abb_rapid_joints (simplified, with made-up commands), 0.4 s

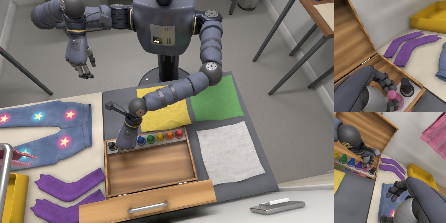R joints 119 60 -73 118 91 -101 57, 440 -240 273, 0 0 -100, 100 0 0, 38, tips 15 20 125, 24 73 125, 6 73 125, -10 40 66, -22 39 59. L joints 97 4 -96 64 74 -54 70, 670 -117 77, -3 -34 -94, -100 8 0, 16, tips 16 -29 125, 24 -60 125, 6 -61 125, -10 -43 56, -22 -42 51. Torso joints 519. Base. Camera 852 120 863, -41 -6 -91, -12 99 -1
T_ROB_R: MoveAbsJ [118.8,59.9,-72.8,117.9,91.1,-100.9,57.5], v10, fine, tool0;
T_ROB_R: g_MoveTo 37.7;
T_ROB_R: Set_thumb [14.8,20.5,124.5];
T_ROB_R: Set_index [23.8,73.2,125.1];
T_ROB_R: Set_middle [5.9,73.1,125.1];
T_ROB_R: Set_ring [-9.8,40.5,65.7];
T_ROB_R: Set_little [-21.7,39.4,59.1];
T_ROB_L: MoveAbsJ [97.3,4.2,-95.7,64.2,74.3,-54.1,70.2], v10, fine, tool0;
T_ROB_L: g_MoveTo 16.0;
T_ROB_L: Set_thumb [15.7,-29.1,124.7];
T_ROB_L: Set_index [23.8,-59.7,125.2];
T_ROB_L: Set_middle [6.5,-60.5,125.0];
T_ROB_L: Set_ring [-10.5,-42.9,55.7];
T_ROB_L: Set_little [-22.1,-41.9,50.7];
Set_torso [519.2];
Set_base [0.0,0.0,0.0];

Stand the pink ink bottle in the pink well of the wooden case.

T_ROB_R: g_MoveTo 37.6;
T_ROB_R: Set_thumb [14.6,20.5,124.5];
T_ROB_R: Set_index [23.8,73.2,125.5];
T_ROB_R: Set_middle [5.9,73.2,125.1];
T_ROB_R: Set_ring [-9.8,40.5,65.5];
T_ROB_R: Set_little [-21.6,39.4,59.2];
T_ROB_L: MoveAbsJ [97.3,4.2,-95.7,64.3,74.2,-54.0,70.3], v10, fine, tool0;
T_ROB_L: g_MoveTo 36.2;
T_ROB_L: Set_thumb [15.6,-19.9,123.7];
T_ROB_L: Set_index [23.1,-71.9,125.0];
T_ROB_L: Set_middle [6.3,-71.7,124.8];
T_ROB_L: Set_ring [-10.5,-41.4,59.7];
T_ROB_L: Set_little [-21.5,-40.4,54.2];
